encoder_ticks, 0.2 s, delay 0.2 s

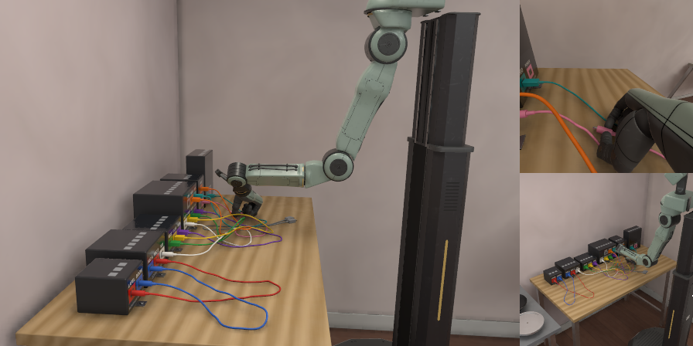R joints 8 13 76 -43 -96 135, 535 -228 4, 28 -29 -91, -72 -69 0, 0, tips 22 43 128, 25 68 130, 8 52 80, -14 49 71. Torso joints 723. Base. Camera 535 1437 525, -4 -98 -20, -100 4 1
2134,2198,2909,1563,956,3582,0,22,43,128,25,68,130,8,52,80,-14,49,71,723,0,0,2048

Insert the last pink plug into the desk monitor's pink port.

2135,2194,2959,1558,923,3551,0,23,47,127,25,65,129,8,54,77,-14,50,68,723,0,0,2048
